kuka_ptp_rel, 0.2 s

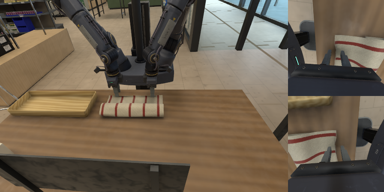R joints -8 33 16 130 -50 37 -22, 315 -98 885, 0 0 -100, -100 -1 0, 30. L joints -17 32 6 131 -44 32 -26, 311 103 883, 0 0 -100, 100 2 0, 30. Torso joints 533. Base. Camera 966 153 1392, -77 -12 -63, -10 99 -7

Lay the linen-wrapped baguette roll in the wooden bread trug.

R: PTP_REL {A1 0.44, A2 -2.13, A3 2.23, A4 -0.99, A5 3.39, A6 2.94, A7 -2.41}
L: PTP_REL {A1 1.41, A2 -3.35, A3 2.21, A4 -0.35, A5 3.29, A6 3.44, A7 -2.87}
